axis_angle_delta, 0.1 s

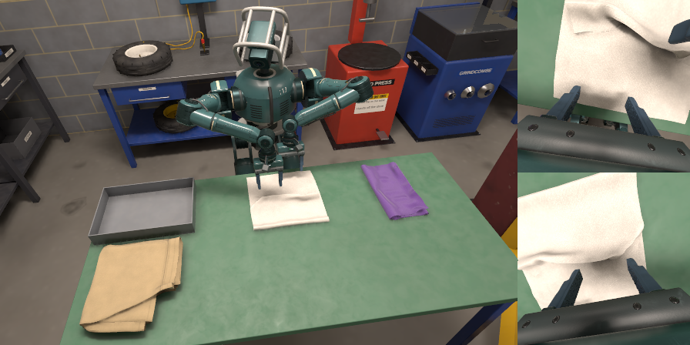R 466 -80 898, 16 1 -99, -6 -100 -2, 75. L 370 36 869, 27 -2 -96, -7 -100 0, 76. Base. Camera 1357 -256 1823, -72 11 -69, 19 98 -5

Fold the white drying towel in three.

right position: 2.1 1.4 -0.2; rotation: 0.00 1.00 0.00 1.6; gripper: 8.0
left position: 0.1 -1.4 -0.1; rotation: 0.14 0.99 0.00 1.1; gripper: 8.1
base: 0.0 0.0 0.0
